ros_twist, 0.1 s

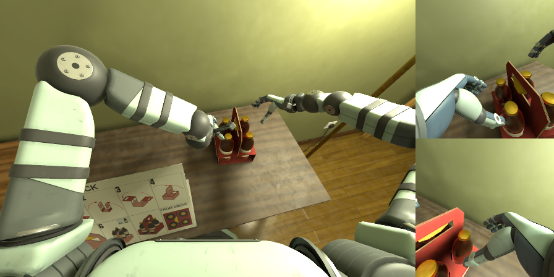R 584 -212 213, -10 56 -82, 97 24 4, 75, tips 12 -4 105, 18 83 105, 4 83 105, -11 83 103. L 498 -43 215, 18 -50 -85, -94 -35 1, 68, tips 12 1 104, 17 -80 106, 3 -79 105, -11 -80 102. Base. Head 0 57. Camera 125 -4 735, 54 0 -84, 0 -100 0

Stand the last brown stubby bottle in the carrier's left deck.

right_twist: {linear: {x: -0.031, y: -0.160, z: 0.065}, angular: {x: 0.00, y: 0.00, z: -0.32}}
right_gripper: {position: 0.075}
right_thumb: {thumb_x: 0.000, thumb_y: 0.000, thumb_z: 0.000}
right_index: {index_x: 0.000, index_y: 0.000, index_z: 0.000}
right_middle: {middle_x: 0.000, middle_y: 0.000, middle_z: 0.000}
right_ring: {ring_x: 0.000, ring_y: 0.000, ring_z: 0.000}
left_twist: {linear: {x: 0.082, y: 0.162, z: 0.059}, angular: {x: 0.01, y: 0.01, z: -0.50}}
left_gripper: {position: 0.068}
left_thumb: {thumb_x: 0.000, thumb_y: 0.000, thumb_z: 0.000}
left_index: {index_x: 0.000, index_y: 0.000, index_z: 0.000}
left_middle: {middle_x: 0.000, middle_y: 0.000, middle_z: 0.000}
left_ring: {ring_x: 0.000, ring_y: 0.000, ring_z: 0.000}
cmd_vel: {linear: {x: 0.000, y: 0.000}, angular: {z: 0.00}}
head: {pan: 0.00, tilt: 0.00}
